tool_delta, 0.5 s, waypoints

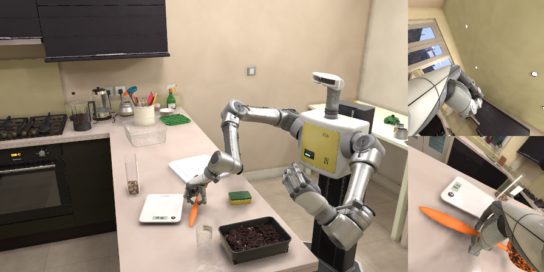R -46 769 1264, 0 100 0, -98 0 21, 6, tips 17 35 122, 18 66 124, 7 48 68, -11 47 60. L 270 446 931, -27 -44 86, 74 47 48, 0, tips 17 -41 130, 25 -54 135, 6 -52 134, -11 -55 131. Base. Camera 791, -1 34 94, 100 2 0

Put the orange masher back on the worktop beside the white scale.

R500500514500500500494t498511496i502488495m500500500r500499500 L500500500t503488496i499508497m500503498r500499500 B500500500
